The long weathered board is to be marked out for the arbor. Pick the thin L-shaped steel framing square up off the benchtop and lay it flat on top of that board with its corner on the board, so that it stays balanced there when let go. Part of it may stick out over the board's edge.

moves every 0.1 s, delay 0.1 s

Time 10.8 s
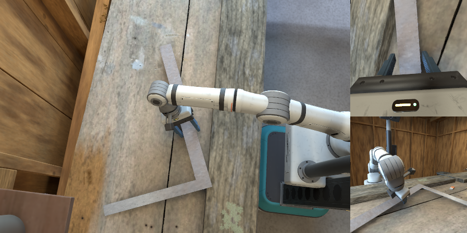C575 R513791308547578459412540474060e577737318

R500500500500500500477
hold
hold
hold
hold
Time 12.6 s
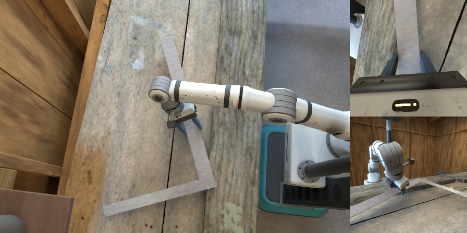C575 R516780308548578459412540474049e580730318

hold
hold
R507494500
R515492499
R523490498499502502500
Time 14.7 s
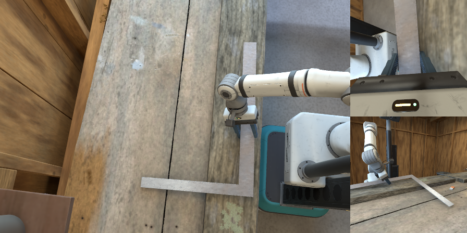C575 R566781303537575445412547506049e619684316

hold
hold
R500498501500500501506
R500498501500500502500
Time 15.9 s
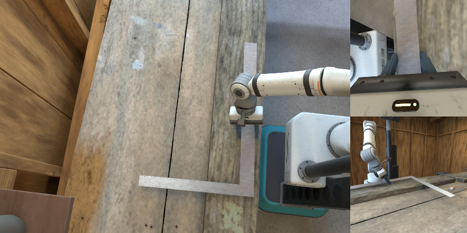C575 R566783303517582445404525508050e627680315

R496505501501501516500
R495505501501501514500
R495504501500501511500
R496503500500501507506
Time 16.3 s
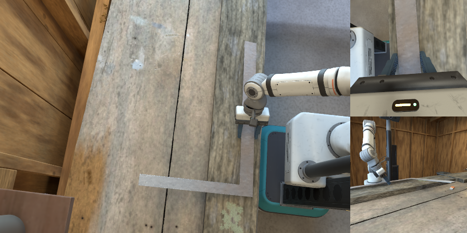C575 R566785303499584446400505509050e634676314

R498502500500501504500
hold
hold
hold
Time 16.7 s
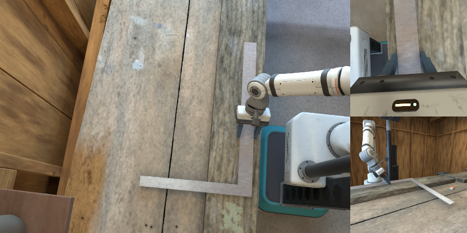C575 R565785303495584446400500510051e636675314

hold
R500497501
hold
hold
hold
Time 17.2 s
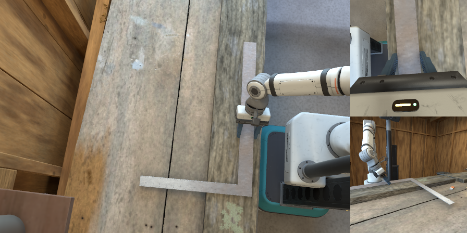C575 R565785303495584446400501510051e636675314

R500497501500500500500
hold
hold
hold
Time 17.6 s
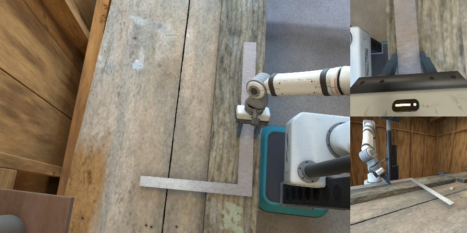C575 R565785303496584446400502509051e636675314

hold
R500501500500500501515
hold
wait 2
R501495500500500501514
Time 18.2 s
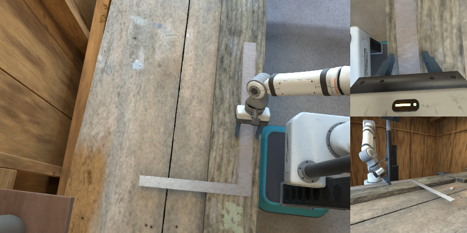C575 R565785303496584446400501509066e636675314

R500485501
R501474505
R501466511
R502461516
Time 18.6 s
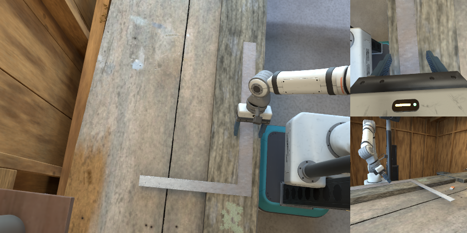C575 R565779304495584446400500510080e640674313

R502460519
R502464519
R502470518
R501480512
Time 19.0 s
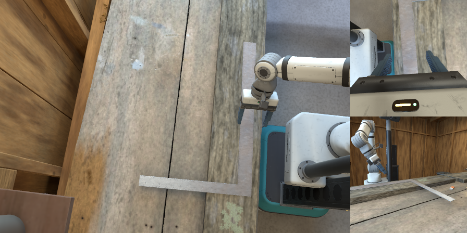C575 R566763312495584446400500510080e647672312

R500491505
R500498501
hold
hold
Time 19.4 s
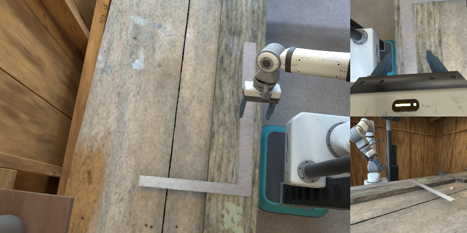C575 R566757315495584446400500510080e648671313

hold
hold
hold
hold
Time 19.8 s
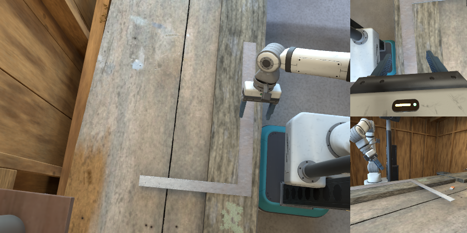C575 R566757315495584446400500510080e648671313

hold
hold
hold
hold
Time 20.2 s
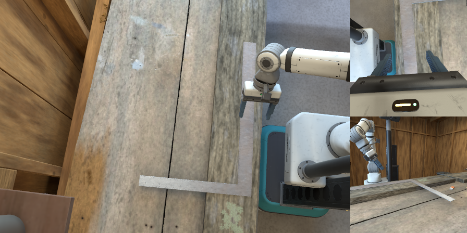C575 R566757315495584446400500510080e648671313

done
